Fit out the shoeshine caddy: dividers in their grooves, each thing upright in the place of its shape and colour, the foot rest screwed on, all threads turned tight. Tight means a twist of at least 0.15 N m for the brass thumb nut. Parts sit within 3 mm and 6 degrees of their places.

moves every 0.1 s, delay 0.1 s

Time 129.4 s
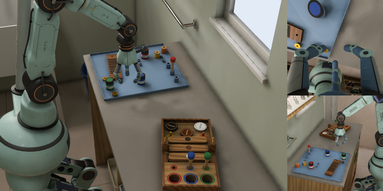C538 R480766634501600499512499401053t500466646i530517647m470517646e417655599

R459502531501489501500
R465509527500491501500
R473515521500493501500
R485516513501496501500
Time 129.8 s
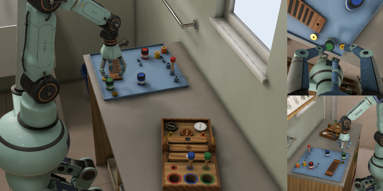C538 R464768646502600499528499404053t500465646i530517647m470517646e413654596

R494514505501498501500
R499508501
hold
hold
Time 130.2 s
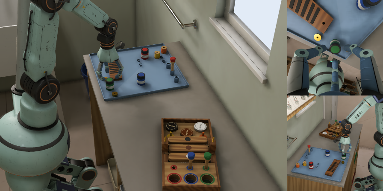C538 R461773649501600500531499405053t500465646i530517647m470517646e415654599

hold
hold
R501506500t500501500i497498499m502499500
R501511500t500505499i493496498m507496498
R500513500t500501500i498499500m502499500
